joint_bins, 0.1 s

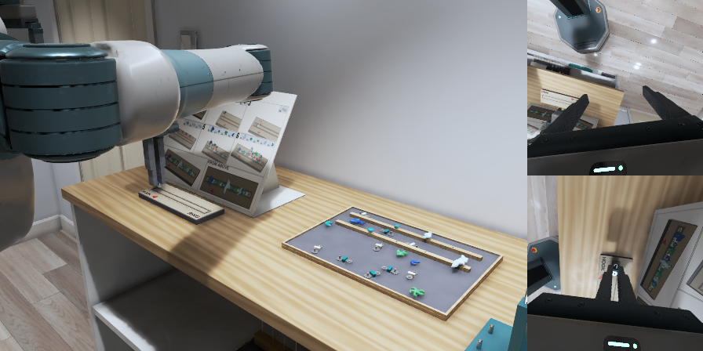R joints 87 8 -96 79 -92 84 6, 642 39 46, 1 -1 -100, 91 -42 1, 12. L joints 115 54 -90 115 -68 101 -116, 503 287 302, 0 0 -100, 0 100 0, 128. Torso joints 702. Base. Camera -302 -592 456, 88 32 -34, 34 -94 -1

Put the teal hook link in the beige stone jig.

127 128 128 128 127 127 128 0 128 128 128 128 128 128 128 255 128 128 128 128
